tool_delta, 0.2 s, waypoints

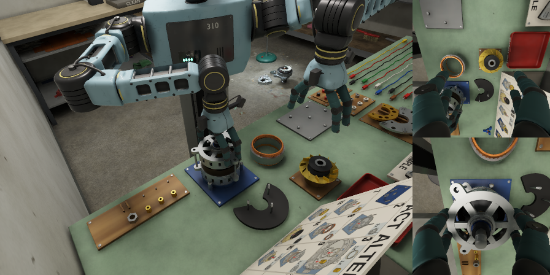R -9 495 534, 0 100 0, 59 0 -81, 102, tips 19 -59 132, 19 59 132, -19 59 132, -19 -59 132. L 233 391 524, 0 100 0, 59 0 -81, 110, tips 19 63 131, 19 -63 131, -19 -63 131, -19 63 132. Base. Camera 611, -6 65 76, 100 9 0

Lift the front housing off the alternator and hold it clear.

R501500463500500500485t499530503i500454499m500453499r500547499 L500500500500500500499t500501500i500499500m500499500r500501500 B500500500
